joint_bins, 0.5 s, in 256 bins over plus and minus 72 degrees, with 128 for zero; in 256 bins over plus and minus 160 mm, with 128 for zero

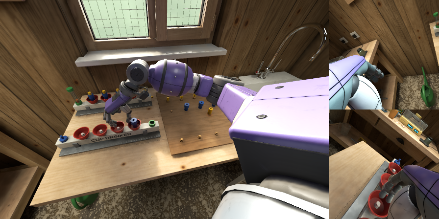R joints 80 53 -53 107 84 -68 -20, 497 -145 102, -1 0 -100, 44 90 0, 37, tips 15 22 124, 24 74 125, 6 74 125, -10 41 66. L joints 128 89 -62 121 91 -92 32, 400 361 340, 0 0 -100, -100 0 0, 96, tips 15 12 123, 21 -106 124, 4 -106 125, -13 -107 122. Torso joints 428. Base. Head -44 44. Camera 147 -56 474, 52 -50 -70, -69 -72 0

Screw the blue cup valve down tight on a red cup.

123 142 134 137 136 129 124 107 128 125 129 128 128 128 128 128 128 128 128 128 128 128 128 128 128 128 128 255 128 128 128 128 128 128 128 128 128 128 128 128 128 128 128 128 128 128
